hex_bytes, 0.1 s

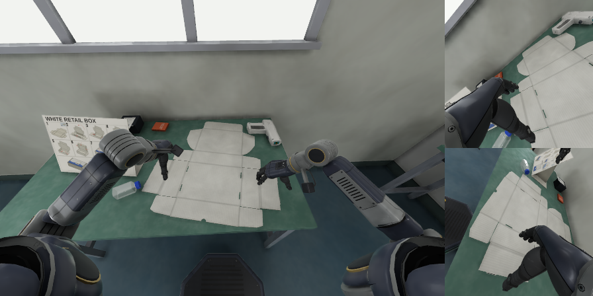R 210 551 292, 18 98 -2, -93 17 32, 96, tips 15 -12 123, 21 106 124, 4 106 125, -13 107 122, -28 104 102. L -198 449 327, 0 100 0, 0 0 -100, 96, tips 15 12 123, 21 -106 124, 4 -106 125, -13 -107 122, -28 -104 102. Base. Head 0 48. Camera 1449, 0 75 67, 100 0 0

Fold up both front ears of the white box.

91284483D74E8106FB000800800800800800800800800800800800800800800800800800800800800800000800800800800800800800800800800800800800800800800800800800800
